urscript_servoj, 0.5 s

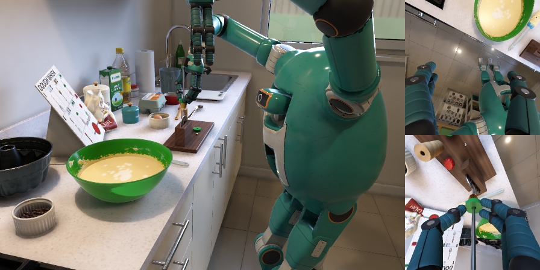R joints 107 77 -77 127 97 -71 -48, 414 -150 185, 31 19 -93, -55 84 -1, 23, tips 0 -20 145, 12 22 146, -12 20 147. L joints 134 73 -88 79 122 -115 130, 424 279 400, 0 1 -100, 0 -100 -1, 126, tips 0 75 145, 12 -74 147, -12 -74 147. Torso joints 480. Base. Camera 522 978 497, -15 -92 -37, -99 15 2
servoj([1.8724, 1.3491, -1.3475, 2.2178, 1.6912, -1.2433, -0.8409]) # right
rq_move(207) # right
set_thumb([0.000, -0.020, 0.145]) # right
set_index([0.012, 0.022, 0.146]) # right
set_middle([-0.012, 0.020, 0.147]) # right
servoj([2.3469, 1.2673, -1.5291, 1.3804, 2.1267, -2.0070, 2.2627]) # left
rq_move(0) # left
set_thumb([0.000, 0.075, 0.145]) # left
set_index([0.012, -0.074, 0.147]) # left
set_middle([-0.012, -0.074, 0.147]) # left
set_torso([0.480])
set_base([0.000, 0.000, 0.0000])

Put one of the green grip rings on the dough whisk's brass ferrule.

servoj([1.8580, 1.4435, -1.3328, 2.2829, 1.7328, -1.2612, -0.8719]) # right
rq_move(152) # right
set_thumb([0.000, -0.035, 0.146]) # right
set_index([0.012, 0.035, 0.146]) # right
set_middle([-0.012, 0.034, 0.147]) # right
servoj([2.3477, 1.2669, -1.5289, 1.3810, 2.1271, -2.0072, 2.2639]) # left
